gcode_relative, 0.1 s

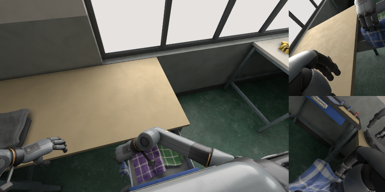R 303 47 788, 1 14 -99, 1 99 14, 0, tips 17 41 122, 24 57 124, 6 57 124, -13 52 121. L 371 326 887, 0 1 -100, -57 82 1, 57, tips 17 -10 124, 27 -84 125, 6 -84 124, -16 -84 121. Base. Head -14 52. Camera 144 -19 1502, 59 -15 -80, -24 -97 0

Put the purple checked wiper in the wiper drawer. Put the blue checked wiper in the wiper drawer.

T1 G91 G1 X0.6 Y-10.8 Z-4.7 A1.1 B0.0 C0.0 S0.0
T2 G91 G1 X0.0 Y0.0 Z0.0 A0.0 B0.0 C0.0 S56.9
